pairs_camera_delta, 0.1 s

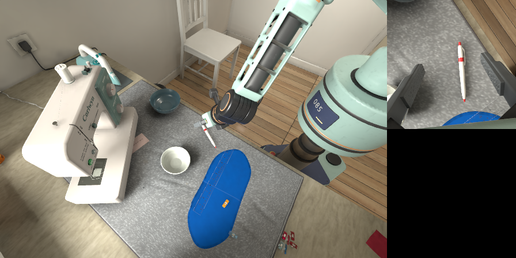R 49 -32 680, -28 11 95, 87 -40 30, 80. Camera 658, 3 -56 -83

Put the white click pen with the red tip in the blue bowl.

position x=+7 y=-8 z=+2 rotation rx=+1.8 ry=+2.7 rz=+5.4
